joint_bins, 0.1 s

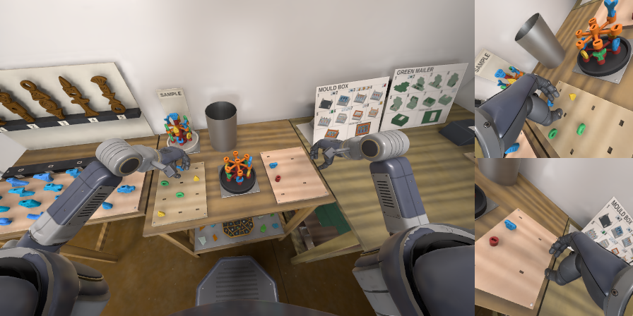R joints 79 47 -65 112 49 -86 4, 453 -329 113, 0 0 -100, 99 13 0, 33, tips 15 23 124, 24 71 125, 7 71 125, -10 40 66, -21 39 60. L joints 68 57 -81 119 53 -76 17, 440 183 109, 0 -1 -100, -90 43 -1, 24, tips 16 -27 124, 24 -67 125, 6 -66 124, -10 -40 66, -22 -39 59. Torso joints 640. Base. Head -3 52. Camera 107 -6 594, 62 -3 -78, -5 -100 0

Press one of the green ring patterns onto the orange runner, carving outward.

128 128 128 128 128 128 127 87 128 128 128 128 128 128 128 128 128 128 128 128 128 128 128 140 121 122 130 111 126 143 67 128 128 128 128 128 128 128 128 128 128 128 128 128 128 128 128 128 128 128 128 128
